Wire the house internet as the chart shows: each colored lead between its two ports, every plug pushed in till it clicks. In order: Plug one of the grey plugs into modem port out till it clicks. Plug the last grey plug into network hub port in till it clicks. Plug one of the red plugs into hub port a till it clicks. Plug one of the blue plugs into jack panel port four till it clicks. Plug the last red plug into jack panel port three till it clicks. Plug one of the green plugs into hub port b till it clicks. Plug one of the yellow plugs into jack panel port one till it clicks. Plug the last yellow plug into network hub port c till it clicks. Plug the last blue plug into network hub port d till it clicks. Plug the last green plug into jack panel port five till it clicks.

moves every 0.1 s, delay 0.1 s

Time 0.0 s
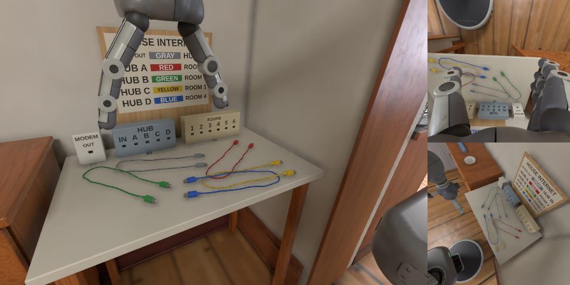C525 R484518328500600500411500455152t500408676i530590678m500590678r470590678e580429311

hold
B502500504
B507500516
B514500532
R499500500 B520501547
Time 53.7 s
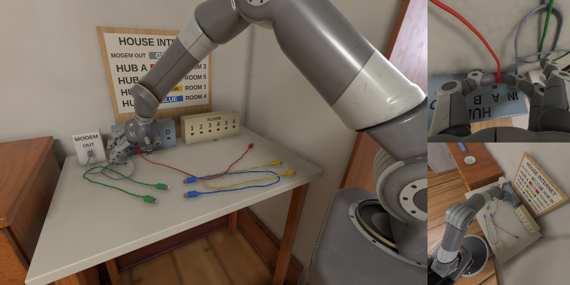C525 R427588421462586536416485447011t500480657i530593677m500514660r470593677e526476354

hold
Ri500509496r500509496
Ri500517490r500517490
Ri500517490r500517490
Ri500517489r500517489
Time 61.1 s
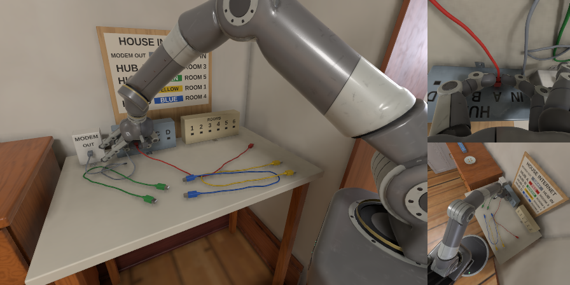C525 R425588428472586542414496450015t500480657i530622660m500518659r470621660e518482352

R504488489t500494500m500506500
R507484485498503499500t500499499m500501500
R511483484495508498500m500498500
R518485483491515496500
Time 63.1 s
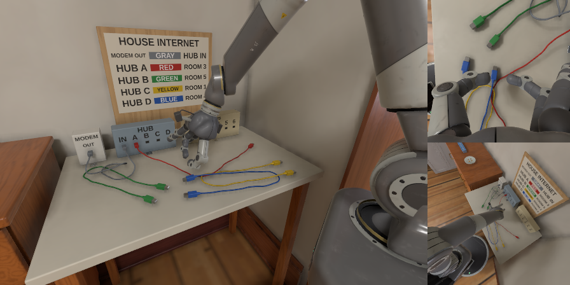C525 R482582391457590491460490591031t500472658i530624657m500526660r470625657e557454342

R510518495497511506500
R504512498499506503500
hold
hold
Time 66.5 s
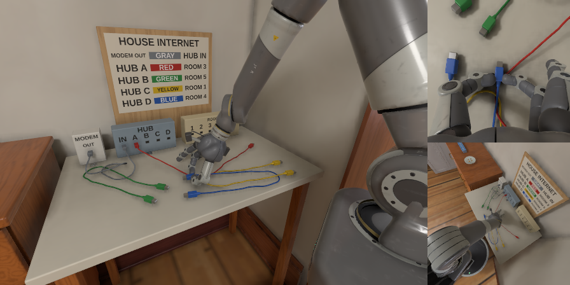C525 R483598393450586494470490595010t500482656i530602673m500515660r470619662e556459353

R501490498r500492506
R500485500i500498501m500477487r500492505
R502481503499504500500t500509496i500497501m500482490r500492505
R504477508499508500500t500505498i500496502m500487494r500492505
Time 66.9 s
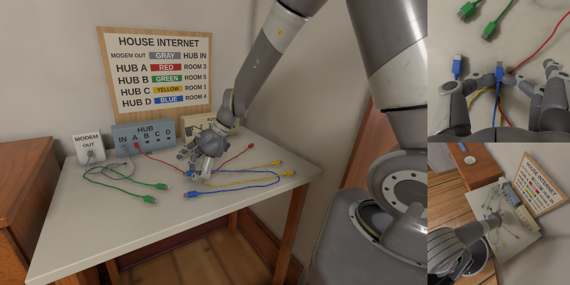C525 R484593393450586493471491595010t500482657i530598675m500515660r470609669e557457350

R509473518500513500500i500497501m500489494r500492505
R514472530501519500500i500498501m500487493r500492504
R519475539501524500500t500507497i500499500m500485492r500493503
R521480544501527500500t500508496m500484491r500495502
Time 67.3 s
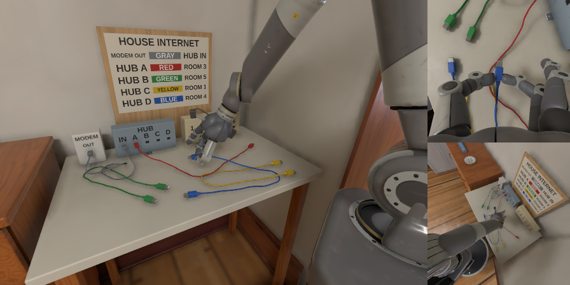C525 R490580406450586508500490600010t500482657i530594677m500515661r470598675e563452341

R522486547501527500500t500509495m500483490r500496502
R523491548502527500500t500510495m500481489
R524496548502528499500
R523499549502528499500
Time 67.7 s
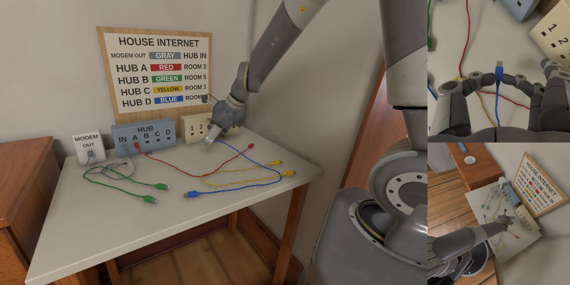C525 R499576424456586527536489593010t500482657i530594677m500515660r470594676e564452340

R523503549502528499500
R523507549502528499500
R521511548502528499500
R520515547501527498500
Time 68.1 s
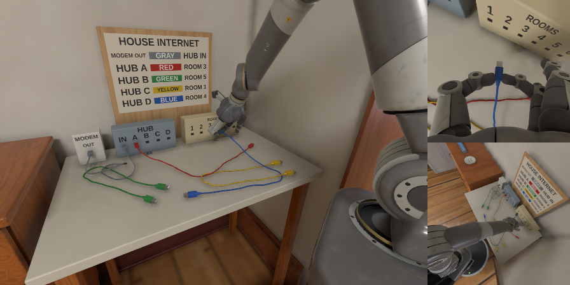C525 R510578449475586545575488565010t500482657i530594676m500515660r470594677e551457345

R515517541501523498500
R510517534502519499500t500509495m500482490
R504516525502513499500
R500514517501508499500
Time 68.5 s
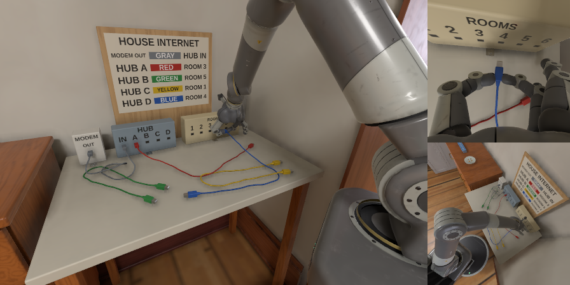C525 R516584464489586551589486543010t500482657i530594676m500515660r470594677e537466349

R499509509
Rt500506497m500487493
Rt500504499i500499500m500491496r500499500
hold
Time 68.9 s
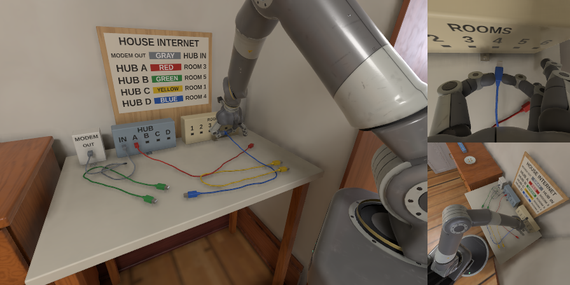C525 R515588467492585551591486538011t500481657i530594677m500515661r470594677e531471352

Ri500508496r500508496
Ri500517491m500491495r500517491
Ri500517490r500517490
Rt500505498i500517489r500517489
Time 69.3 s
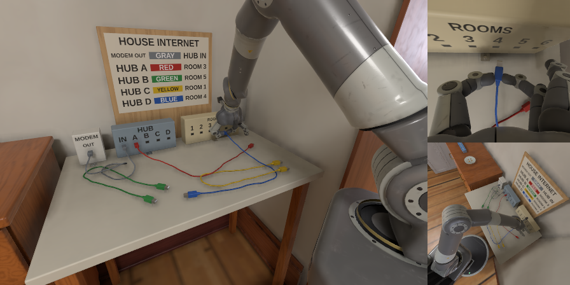C525 R515588467492585551591486538011t500481658i530605671m500515661r470605671e531471352

Ri500515489r500515489
Ri500511492r500511492
Ri500508494r500508493
Ri500506495r500506495
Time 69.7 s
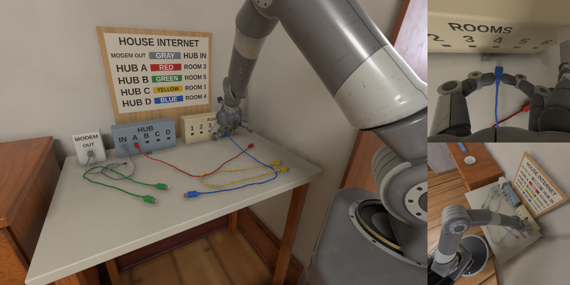C525 R515588467492585551591486538011t500481658i530622659m500515661r470622659e531471352

hold
hold
R497500504499498502500
R494500508497495505500
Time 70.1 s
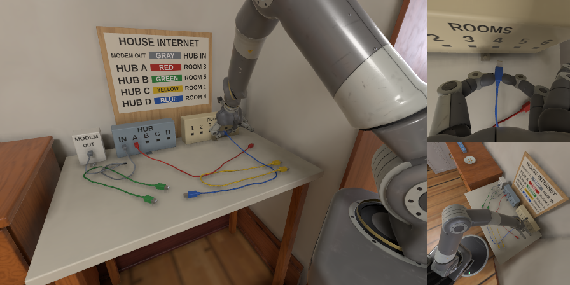C525 R514588468490586551591487540011t500481658i530624658m500515661r470627655e532471353

R494499511496494507500
R494499511497494507500
R494499508
R496499507
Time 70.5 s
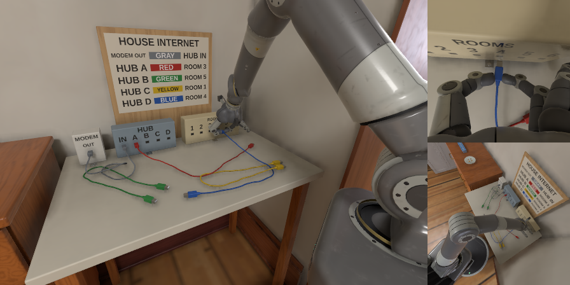C525 R512588472480586546588496546011t500481658i530624658m500515661r470627655e539470360

R496500505
R497500506
R498500507
R497500506i500506494
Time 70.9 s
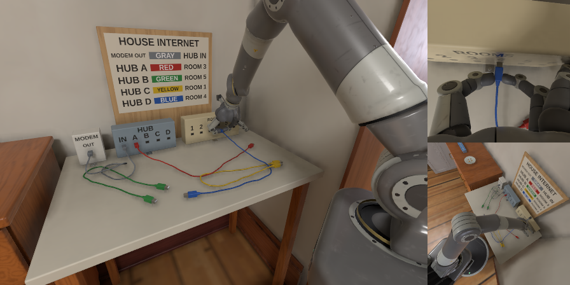C525 R510588474480586546589496546011t500481658i530624658m500515661r470627655e538472362

R497500506
hold
Ri500506494
hold
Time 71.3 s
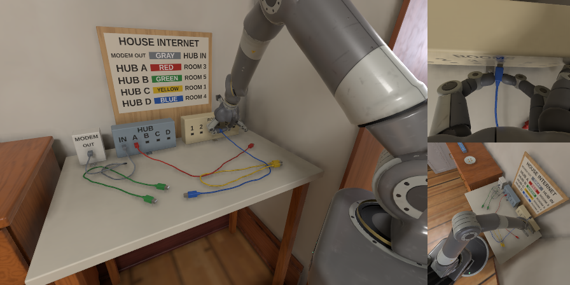C525 R510588475480586547589496545011t500481658i530627655m500515660r470627655e538473362

hold
hold
R500499503500498500500i500496504
Ri500495505
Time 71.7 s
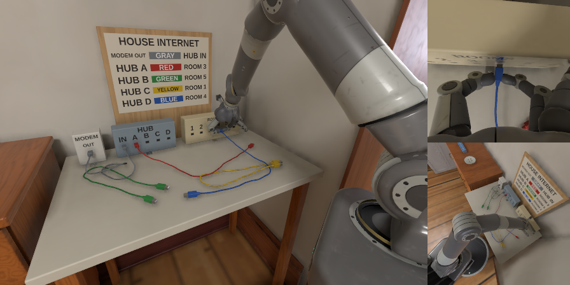C525 R510588475480586546589497546011t500481658i530631651m500515660r470627655e539472363

Rt500503499i500498502m500495498
R499499502t500500499i500501499m500499500
Rt500499500m500501500
Rt500497500m500503500
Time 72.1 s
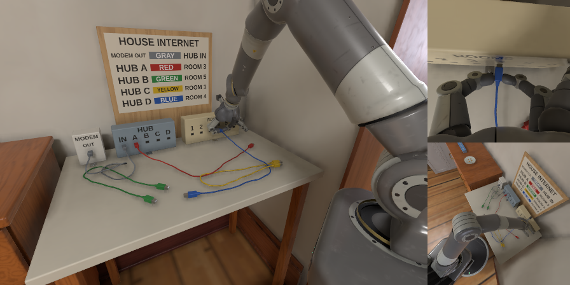C525 R510588475479586546589497546013t500479658i530631651m500516661r470627655e539472363

R501499499500500499500t500496500m500504500
R504500495500502499500t500495500i500498502m500506499
R506501492500503500500t500497500i500496504r500499501
R508502491500504500500t500499500i500496504m500502500
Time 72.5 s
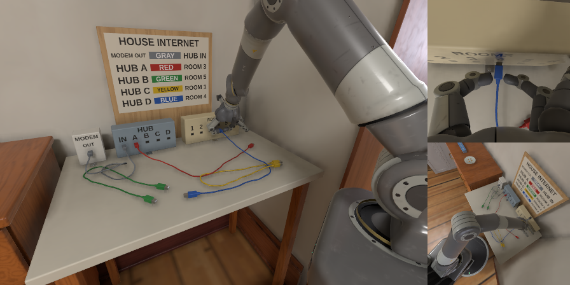C525 R512588473481586547590496543023t500475658i530629653m500521660r470626655e538471361

R506502492499503500500t500501500i500497503r500499501
Ri500497502r500499501
Ri500498502
hold
hold
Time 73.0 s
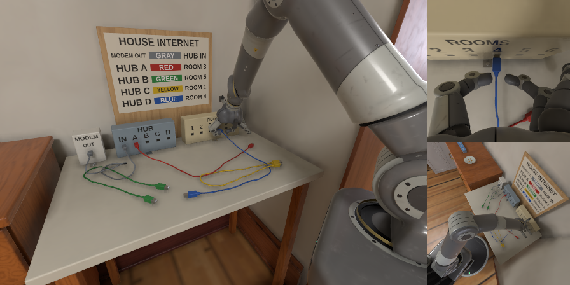C525 R513588471482587547591497540023t500476658i530625656m500522660r470625656e538470360

Rt500505500m500495500
hold
Rm500495500
Rt500503500m500495500
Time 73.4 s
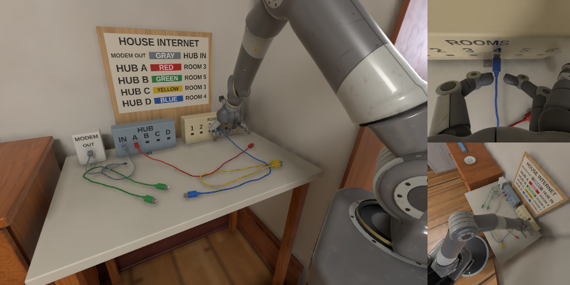C525 R513588471482587547591497540015t500480658i530625657m500518660r470625657e538471360

Rt500503500m500495500
Rt500503500m500495500
Rt500504500m500495500
Rt500504500m500495500
